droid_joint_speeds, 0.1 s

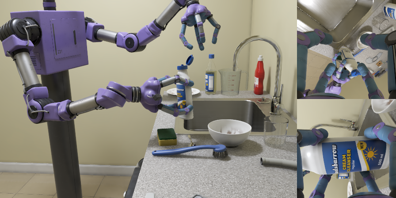R joints 22 10 87 -124 55 -34, 801 -165 156, 77 63 -10, -44 41 -80, 104, tips 0 -63 178, 64 -3 178, -4 60 178, -56 4 178. L joints 72 -8 60 70 -142 -89, 802 85 334, 32 -32 -89, 91 37 20, 84, tips 0 52 179, 52 0 179, 0 -52 179, -52 0 179. Camera 1146 -1214 444, -42 87 -26, 91 42 -4

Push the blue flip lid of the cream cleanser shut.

[0.22, -0.43, -0.30, -0.30, 0.19, -0.35, 0.55, 0.000, 0.000, 0.000, 0.000, 0.000, 0.000, 0.010, 0.001, 0.000, 0.000, 0.000, 0.000, 0.00, 0.00, 0.00, 0.00, 0.00, 0.00, 0.57, 0.000, 0.000, 0.000, 0.000, 0.000, 0.000, 0.000, 0.000, 0.000, 0.000, 0.000, 0.000]
